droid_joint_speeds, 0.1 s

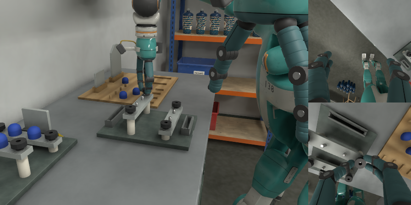R joints 121 73 -107 112 106 -69 158, 450 -226 946, -1 0 -100, -20 -98 1, 22, tips 0 -20 145, 12 17 147, -12 20 146. L joints 133 69 -107 92 -61 84 -47, 508 232 1076, 0 0 -100, 0 -100 0, 126, tips 0 75 145, 12 -74 147, -12 -74 147. Torso joints 451. Base. Camera 736 435 1180, -40 -84 -36, -91 42 2

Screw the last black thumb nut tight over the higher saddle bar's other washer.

[-0.04, 0.01, 0.09, 0.00, -0.03, -0.06, -1.67, 0.79, 0.000, -0.014, 0.001, 0.000, 0.009, -0.002, 0.000, 0.000, 0.000, 0.02, 0.00, 0.00, -0.01, 0.00, 0.01, 0.00, 0.00, 0.000, 0.000, 0.000, 0.000, 0.000, 0.000, 0.000, 0.000, 0.000, -0.003, 0.000, 0.000, 0.00]
